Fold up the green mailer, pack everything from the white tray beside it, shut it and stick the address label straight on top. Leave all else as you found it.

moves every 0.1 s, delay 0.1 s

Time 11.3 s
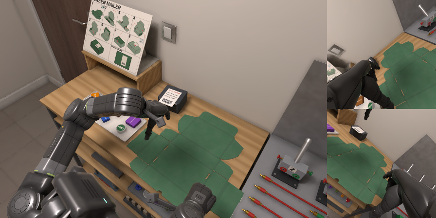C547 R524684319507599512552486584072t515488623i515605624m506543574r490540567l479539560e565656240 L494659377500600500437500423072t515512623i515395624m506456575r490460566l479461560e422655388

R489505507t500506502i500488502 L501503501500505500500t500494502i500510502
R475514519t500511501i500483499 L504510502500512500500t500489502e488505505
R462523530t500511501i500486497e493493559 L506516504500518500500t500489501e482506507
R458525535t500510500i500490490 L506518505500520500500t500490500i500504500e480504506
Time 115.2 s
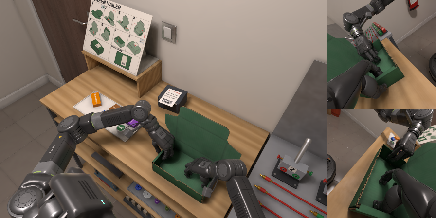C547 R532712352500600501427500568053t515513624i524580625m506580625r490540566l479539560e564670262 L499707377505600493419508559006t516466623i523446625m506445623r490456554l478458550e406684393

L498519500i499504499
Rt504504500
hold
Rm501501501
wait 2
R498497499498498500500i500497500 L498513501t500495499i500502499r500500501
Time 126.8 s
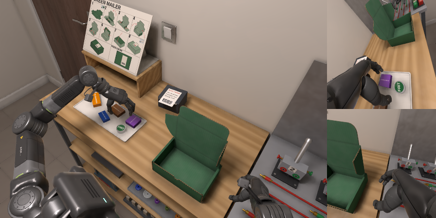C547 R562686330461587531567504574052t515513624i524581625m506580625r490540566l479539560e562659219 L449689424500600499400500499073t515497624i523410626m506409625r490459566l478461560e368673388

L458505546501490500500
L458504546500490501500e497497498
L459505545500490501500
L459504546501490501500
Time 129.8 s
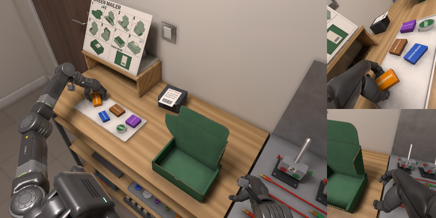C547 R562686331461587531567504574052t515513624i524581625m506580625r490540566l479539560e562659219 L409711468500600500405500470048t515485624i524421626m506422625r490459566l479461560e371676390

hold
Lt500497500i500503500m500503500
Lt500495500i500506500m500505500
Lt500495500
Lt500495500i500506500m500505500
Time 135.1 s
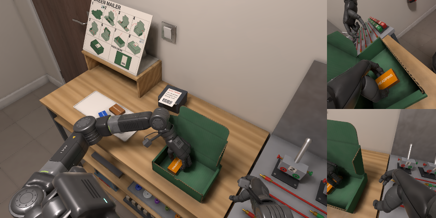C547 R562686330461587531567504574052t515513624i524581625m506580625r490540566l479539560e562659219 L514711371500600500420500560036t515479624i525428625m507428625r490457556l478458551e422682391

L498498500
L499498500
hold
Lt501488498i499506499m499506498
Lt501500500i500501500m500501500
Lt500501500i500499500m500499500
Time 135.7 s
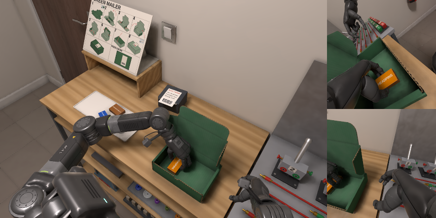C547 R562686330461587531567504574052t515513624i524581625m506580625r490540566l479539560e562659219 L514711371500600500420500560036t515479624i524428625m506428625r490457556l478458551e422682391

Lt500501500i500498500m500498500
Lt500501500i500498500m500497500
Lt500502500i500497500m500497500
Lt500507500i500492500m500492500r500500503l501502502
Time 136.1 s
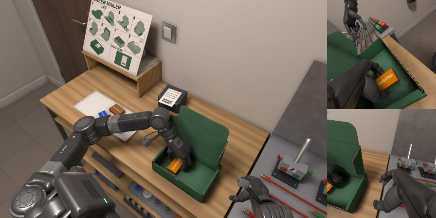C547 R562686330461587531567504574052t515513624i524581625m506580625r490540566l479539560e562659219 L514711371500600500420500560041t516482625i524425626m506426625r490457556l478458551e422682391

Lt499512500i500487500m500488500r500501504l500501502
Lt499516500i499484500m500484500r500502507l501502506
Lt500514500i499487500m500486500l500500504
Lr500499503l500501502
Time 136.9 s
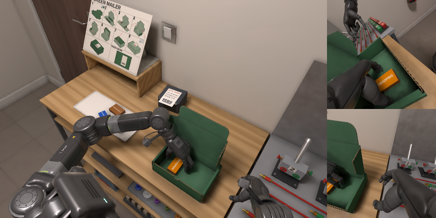C547 R562686330461587531567504574052t515513624i524581625m506580625r490540566l479539560e562659219 L514711371500600500420500560082t515502625i524405626m506404625r490459565l478460558e422682391

L499472500r500501501l501500501e504484500
L498458500500500500500e507475499
L498451499
L491455503l500501501
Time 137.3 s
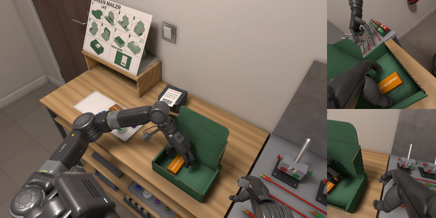C547 R562686330461587531567504574052t515513624i524581625m506580625r490540566l479539560e562659219 L514700371500600500420500560082t515502625i524405626m506404625r490460566l479460559e423677391

L479463511
L466475521
L456484527500499500500
L451491529e459500509
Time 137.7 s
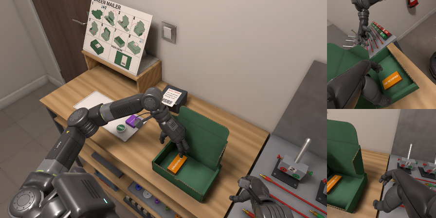C547 R562686330460587531567504574052t515513624i524581625m506580625r490540566l479539560e562659219 L506688376500600500420500560083t515502625i524405626m506404625r490460566l479461560e419671391

L450495530e458501507
L451496532e460502504
L454498535e465503502
L457501539
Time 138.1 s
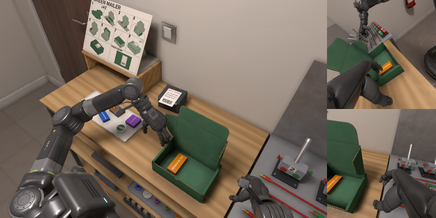C547 R562686330461587531567504574052t515513624i524581625m506580625r490540566l479539560e562659219 L488686388501600500420500559083t515502625i524405626m506404625r490460566l479461560e404671394

L461504543
L466505546500499500500
L470508548
L474510550500499501500
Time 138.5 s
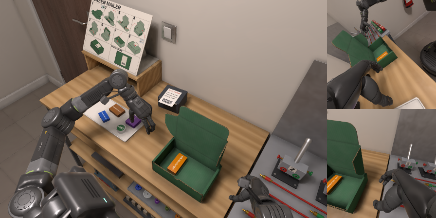C547 R562686330461587531567504574052t515513624i524581625m506580625r490540566l479539560e562659219 L473688404501600500419501559083t515502625i524405626m506404625r490460566l479461560e393673394

L477512550e504497500
L480514548
L482516543501499500500
L486522532
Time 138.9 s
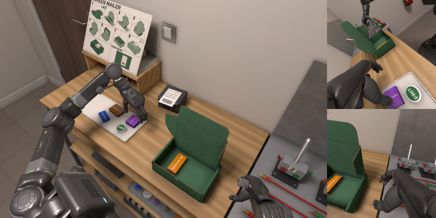C547 R562686330461587531567504574052t515513624i524581625m506580625r490540566l479539560e562659219 L465693423500600499419501558083t515502625i524405626m506404625r490460566l479461560e393673394

L491528519
L496525508
L499514502
hold
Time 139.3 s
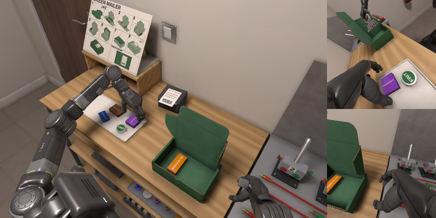C547 R562686330461587531567504574052t515513624i524581625m506580625r490540566l479539560e562659219 L462702430500600500418500558083t515502625i524405626m506404625r490460566l479461560e394676394

hold
L499499499
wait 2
L500499499
L500499498
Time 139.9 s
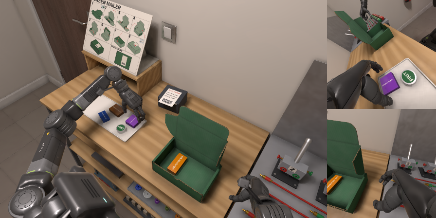C547 R562686330461587531567504574052t515513624i524581625m506580625r490540566l479539560e562659219 L462703430500600500418500558083t515502625i524405626m506404625r490460566l479461560e394677394

hold
hold
hold
L500508498500501500500t500495500i500504500m500505500
L501516497t500490500i500510500m500511500
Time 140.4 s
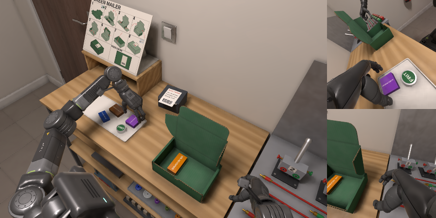C547 R562686330461587531567504574052t515513624i524581625m506580625r490540566l479539560e562659219 L462703430500600500418500558082t515502625i524405626m506404625r490460566l479461560e394677394

L501521497t500497500i500501500m500502500
L501517498t500487500i500505500m500506499r500499498l500499498
L500510499t500498500i500502500m500504500r500499500l501500500
L499504499t500498500i500502500
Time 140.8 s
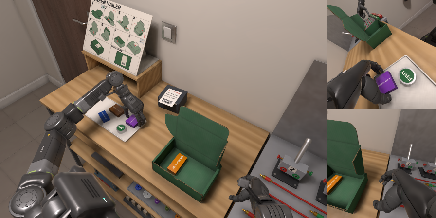C547 R562686330461587531567504574052t515513624i524581625m506580625r490540566l479539560e562659219 L463710429500600500419500558064t515491625i524412626m506412625r490460565l478461559e393680394

Li500499499m500501500r500500501l500500501
Lt500489499i500504500m500505499r500500499l500500499
Lt501477497i500510500m500510498r500500497l500500497
Lt501481498l501500497
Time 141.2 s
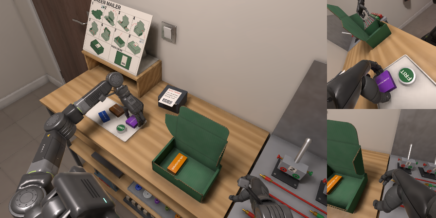C547 R562686330461587531567504574052t515513624i524581625m506580625r490540566l479539560e562659219 L463711429500600500419500558056t515487625i523413625m506418625r490460566l479461559e393681394

Lt501481497i499510499m500512498r500500497
L500491498r500500497l501499497
L500477498t500479496i499512499m499515498e503487501
L502466492500495500500t500478496r500500497
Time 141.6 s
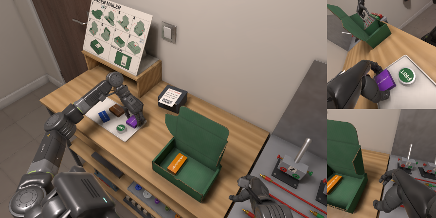C547 R562686330461587531567504574052t515513624i524581625m506580625r490540566l479539560e562659219 L463709429500600500419500558050t516484624i523418625m506419625r490460562l479460555e393681394

L505464484500489500500t500477495r500499497l500500498
L508470476500483500500
L510478472500481500500i500510499r500499497l500500498
L511484471500479500500
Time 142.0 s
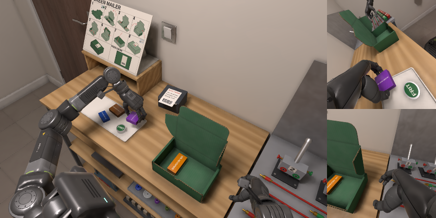C547 R562686330461587531567504574052t515513624i524581625m506580625r490540566l479539560e562659219 L465698423500600500411500546050t515484624i523419626m506420625r490459559l479460553e389676394

L511487471500479499500
L510487471500479499500m500514497r500499499l500499499
L511487470500479499500
L512487470499479500500e492491498
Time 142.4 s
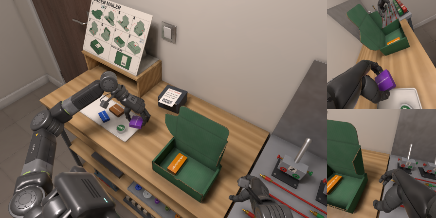C547 R562686330461587531567504574052t515513624i524581625m506580625r490540566l479539560e562659219 L469693413500600501402500520050t515484624i524419626m506420625r490458557l478459551e382676393

L513488470499479500500
L514489470499479500500
L517490469500479499500
L520491469500479499500
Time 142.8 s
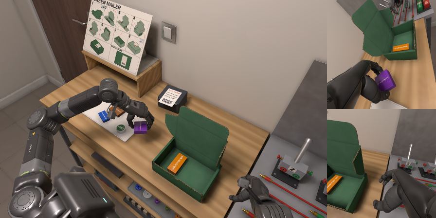C547 R562686330461587531567504574052t515513624i524581625m506580625r490540566l479539560e562659219 L475689401500600500400500492050t515484624i524419626m506420625r490458556l478459551e380672392

L523491468500479500500
L527493468500479500500
L532495467500479500500
L538498466500479500500e548483501
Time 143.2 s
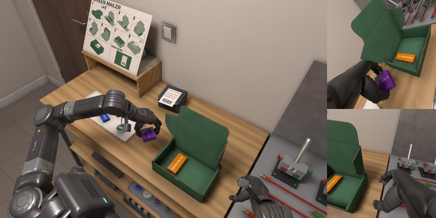C547 R562686330461587531567504574052t515513624i524581625m506580625r490540566l479539560e562659219 L484686390500600500406500466050t515484624i524419626m506420625r490458556l478459551e388668393

L543500465500479500500
L546501465500480500500
L548502465500480499500
L549502466500481499500
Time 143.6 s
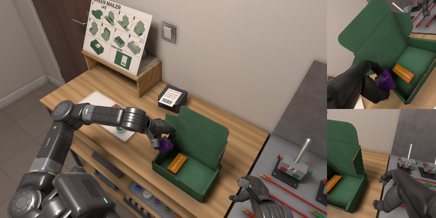C547 R562686330461587531567504574052t515513624i524581625m506580625r490540566l479539560e562659219 L501687377499600500418500442050t515484624i524419626m506420625r490458556l478459551e408662393

L549503466500481499500e566486476
L544507469500482500500e559489474
L536515473500485500500
L524525483500490500500
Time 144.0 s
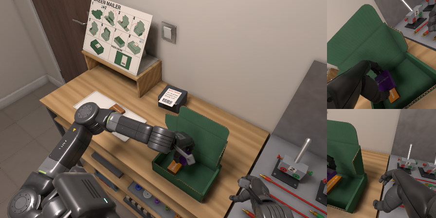C547 R562686330461587531567504574052t515513624i524581625m506580625r490540566l479539560e562659219 L519689365499600500435500424050t515484624i524419626m506420625r490458556l478459551e432657385

L511533492500495499500
L502536498
L498537500
L499532499e500516502
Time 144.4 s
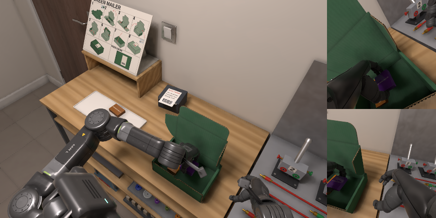C547 R562686330461587531567504574052t515513624i524581625m506580625r490540566l479539560e562659219 L524701362500600500440500420050t515484624i524419626m506420625r490458556l478459551e441662382

L499526500
L499515499
L498507500
L498501500
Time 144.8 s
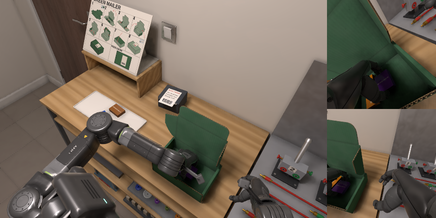C547 R562686330461587531567504574052t515513624i524581625m506580625r490540566l479539560e562659219 L524711361500600500440500420050t515484624i524419626m506420625r490458556l478459551e440667382

hold
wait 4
L499498501
hold
hold
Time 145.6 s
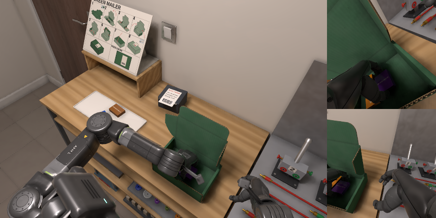C547 R562686330461587531567504574052t515513624i524581625m506580625r490540566l479539560e562659219 L524711362500600500440500420050t515484624i524419626m506420625r490458556l478459551e440668383

hold
Lt501483497i499507499m500511497l500499500
Lt500494500i500503500m500504500
Lt500501500i500499500m500499500l500501500
Lt500501500i500498500m500498500l500501500
Lt500501500i500498500m500498500
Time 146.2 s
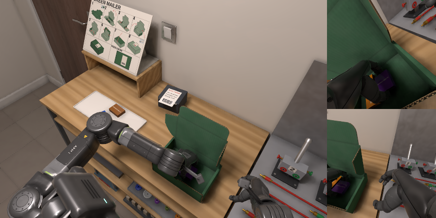C547 R562686330461587531567504574052t515513624i524581625m506580625r490540566l479539560e562659219 L524711362500600500440500420052t515486625i524419626m506419626r490458556l478459551e440667383

Lt500501500i500498500m500498500
Lt500506500i500495500m500495500r500501501l501500501
Lt500507500i500495500m500495500r500501504
Lt500505500i500497500m500497500l501501505
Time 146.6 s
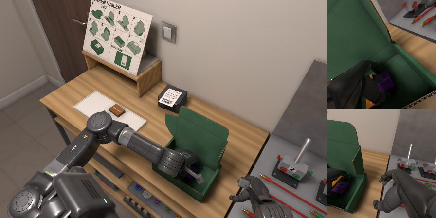C547 R562686330461587531567504574052t515513624i524581625m506580625r490540566l479539560e562659219 L524711362500600500440500420058t515489625i524415626m506416626r490458557l478459551e440667383

Lr500501507l500501504
Li500501500
L498498499r500501504l500500502
L498495499
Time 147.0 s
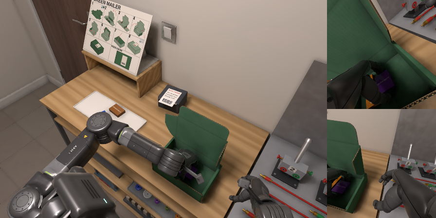C547 R562686330461587531567504574052t515513624i524581625m506580625r490540566l479539560e562659219 L524711362500600500440500420066t515494625i524412626m506412626r490460564l478460556e440667383

L499480500r500500501l500500502
L499463500l500500502
L499451500
L495450501e500473495
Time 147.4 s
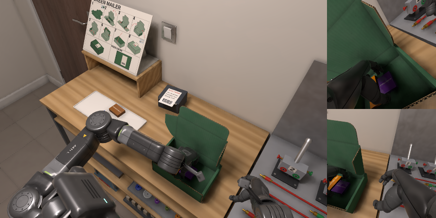C547 R562686330461587531567504574052t515513624i524581625m506580625r490540566l479539560e562659219 L524705362500600500440500420066t515494625i524413626m506412626r490460565l478461558e440665382

L483459511l501500501e487478503
L468470521500501500500e470486513
L456483530e456498521
L450490533500502500500e449503522
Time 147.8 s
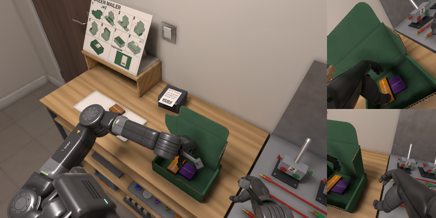C547 R562686330460586531567504574052t515513624i524581625m506580625r490540566l479539560e562659219 L519689365500600500440500420066t515494625i524413626m506412626r491460566l479461559e435656383

L448495534e446506520
L448495534500502501500e445507516
L449495534e445507512
L450496535500502500500e444509508
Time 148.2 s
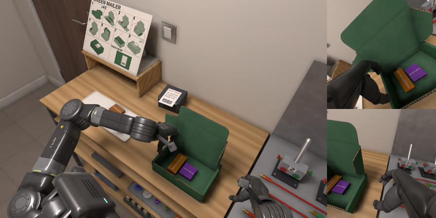C547 R562686330460587531567504574052t515513624i524581625m506580625r490540566l479539560e562659219 L500686378500600500438500421066t515494625i524413626m506412626r491460566l479461559e415658391

L451497536e444511505
L453499539500502500500e445511501
L455501542
L458502544500502500500
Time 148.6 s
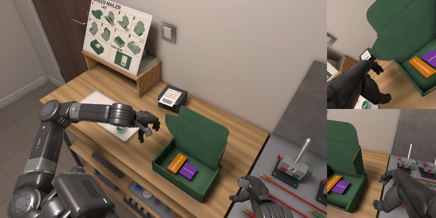C547 R562686330460587531567504574052t515513624i524581625m506580625r490540566l479539560e562659219 L482686391500600500436500423066t515494625i524413626m506412626r491460566l479461559e393662393

L460504546
L463506548500502500500
L464507549
L465508549500502500500
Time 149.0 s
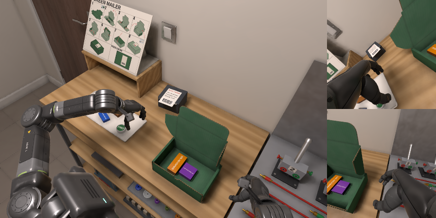C547 R562686330461587531567504574052t515513624i524581625m506580625r490540566l479539560e562659219 L467687409500600500435500424066t515494625i524413626m506412626r491460566l479461559e376667391

L465507549500502500500e477505492
L466507549
L466507549501502500500
L467508547
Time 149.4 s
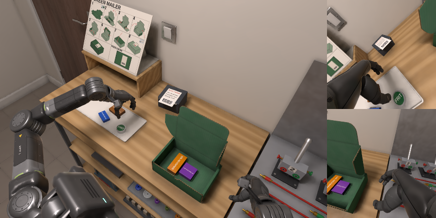C547 R562686330461587531567504574052t515513624i524581625m506580625r490540566l479539560e562659219 L454690428500600499433500426066t515494625i524413626m506412626r491460566l479461559e367670388

L468510545501502500500
L472515539
L481523527
L490528514
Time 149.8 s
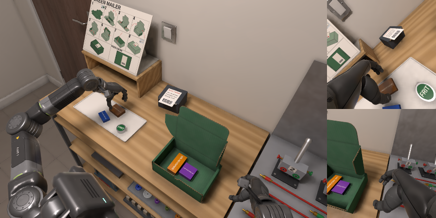C547 R562686330461587531567504574052t515513624i524581625m506580625r490540566l479539560e562659219 L442695445500600500431500428066t515494625i524413626m506412626r491460566l479461559e363672386

L497521504
hold
L500500499500500500500
hold
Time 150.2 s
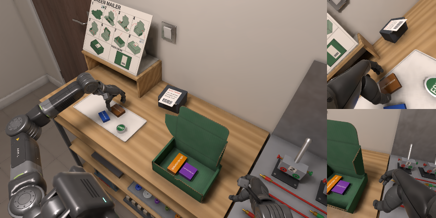C547 R562686331461587531567504574052t515513624i524581625m506580625r490540566l479539560e562659219 L439703449500600500431500428066t515494625i524413626m506412626r491460566l479461559e362675386

hold
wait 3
L500498498
L501498498
hold
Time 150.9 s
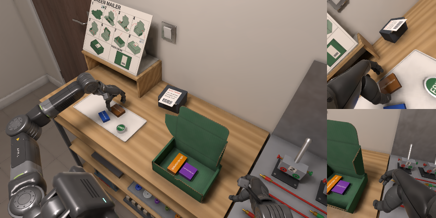C547 R562686330461587531567504574052t515513624i524581625m506580625r490540566l479539560e562659219 L439703449500600500431500428066t515494625i524413626m506412626r491460566l479461559e362675386

hold
hold
L500507500500503500500
L501515500500506500500
L500520500e498503499
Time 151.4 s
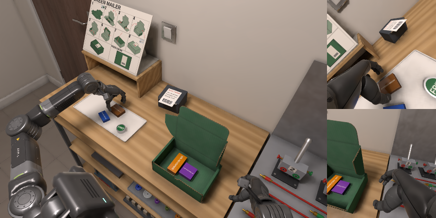C547 R562686330461587531567504574052t515513624i524581625m506580625r490540566l479539560e562659219 L440703449500600500430500429066t515494625i524413626m506412626r491460566l479461559e362675386

L500518500
L499510499
hold
hold
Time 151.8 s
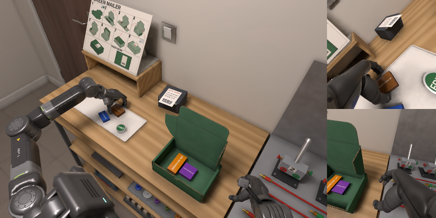C547 R562686330461587531567504574052t515513624i524581625m506580625r490540566l479539560e562659219 L440710449500600500427500432066t515494625i524413626m506412626r491460566l479461559e361676385

L500499499
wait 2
Lt500498500i500502500m500503500
Lt500496500i500504500m500505500
Lt500496500i500504500m500505500
Lt500496500i500499500m500501500
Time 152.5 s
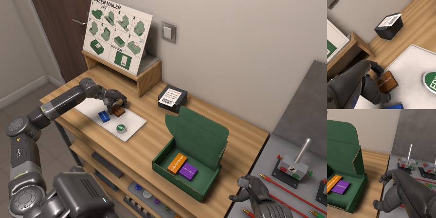C547 R562686330461587531567504574052t515513624i524581625m506580625r490540566l479539560e562659219 L440711449500600500427500432063t515492625i524414626m506414626r491460566l479461559e361676385

Lt500496500
Lt500496500
Lt500496500
Lt500496500
